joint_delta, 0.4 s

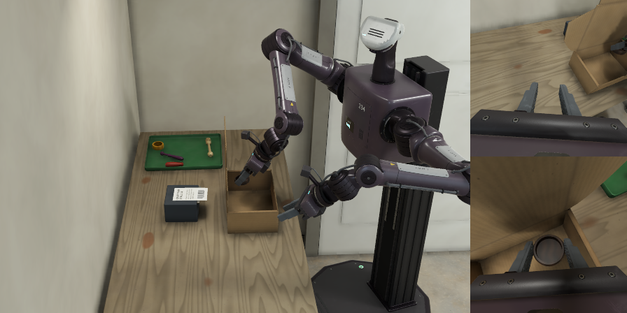R joints 125 3 -130 110 -69 -3 45, 500 -107 98, 46 -34 -82, -59 -81 0, 52. L joints 70 94 -61 121 -46 15 -95, 504 284 215, 57 -51 -64, -67 -74 0, 36. Torso joints 654. Base. Camera 1085 1585 1241, -27 -82 -51, -95 32 -1

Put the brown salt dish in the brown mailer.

R399489472443513422490495 L500501500501500500501500 B500500500
